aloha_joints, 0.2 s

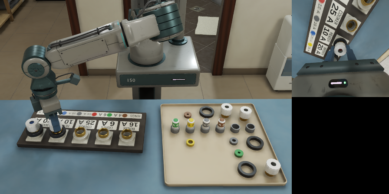R joints -13 64 -80 97 65 77 163, 505 -291 81, 0 -1 -100, 88 47 0, 36. Torso joints 472. Base. Camera 1145 -11 710, -77 0 -64, 1 100 -1
[-0.231, 1.113, -1.389, 1.697, 1.130, 1.345, 2.849, 0.33, 0.472, 0.000, 0.000, 0.000]

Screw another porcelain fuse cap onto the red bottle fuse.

[-0.234, 1.114, -1.390, 1.702, 1.132, 1.344, 2.854, 0.43, 0.472, 0.000, 0.000, 0.000]
